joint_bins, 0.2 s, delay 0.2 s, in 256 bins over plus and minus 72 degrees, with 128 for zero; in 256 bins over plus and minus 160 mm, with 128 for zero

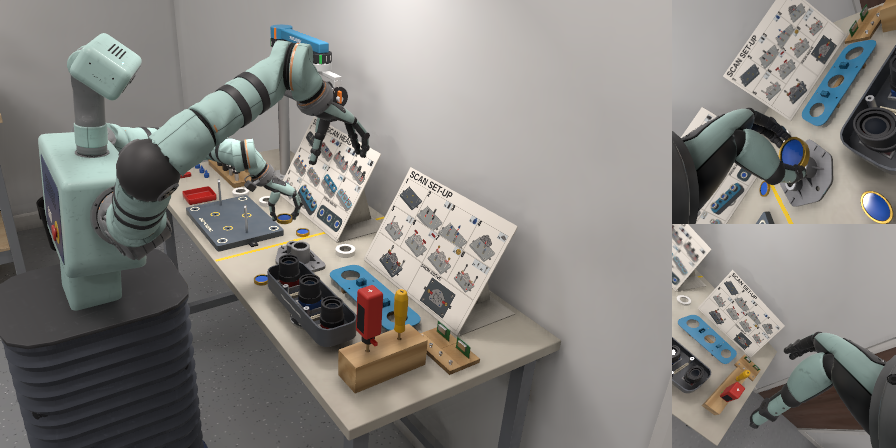R joints 30 131 1 96 152 -87 40, 391 -405 1324, 0 1 -100, 100 0 0, 81, tips 13 -10 103, 18 89 104, 3 90 105. L joints 71 39 -59 112 76 -103 98, 488 29 988, 0 0 -100, -97 26 0, 37, tips 13 -12 105, 18 -63 106, 3 -62 105. Torso joints 270. Base. Camera -169 -1354 1746, 45 77 -46, 86 -50 1

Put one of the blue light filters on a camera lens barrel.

128 128 128 128 128 128 128 255 128 128 128 128 128 128 128 128 128 129 117 123 122 124 126 134 70 128 128 128 128 128 128 128 128 128 128 128 128 128
